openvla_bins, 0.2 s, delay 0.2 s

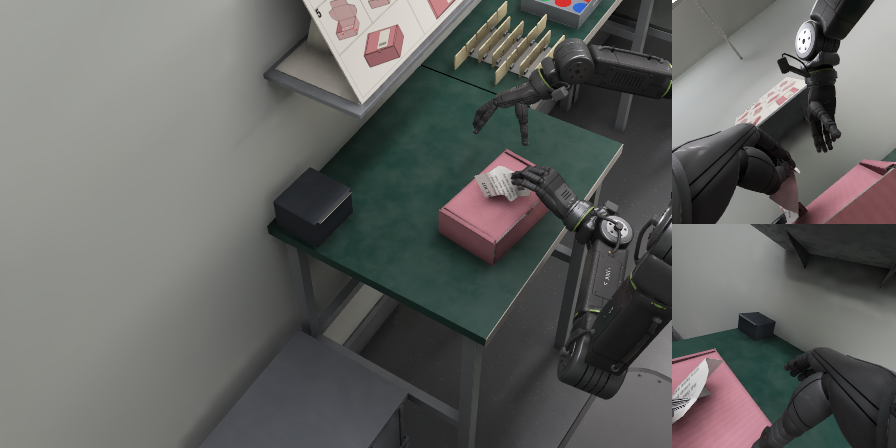R 332 -179 1840, -16 88 46, -94 -27 19, 81, tips 12 -11 103, 18 89 104, 3 90 105, -11 90 102, -23 87 86. L 366 -87 1773, -63 -18 75, 37 79 49, 0, tips 14 -45 99, 19 -48 106, 5 -41 101, -10 -58 102, -23 -59 92. Base. Camera 2234, -8 -65 -76

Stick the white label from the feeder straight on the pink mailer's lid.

128 128 128 128 128 128 255 128 128 128 128 128 128 128 128 128 128 128 128 128 128 128 125 121 124 128 128 128 0 128 128 128 128 128 128 128 136 124 128 128 128 128 128 128 128 128 128
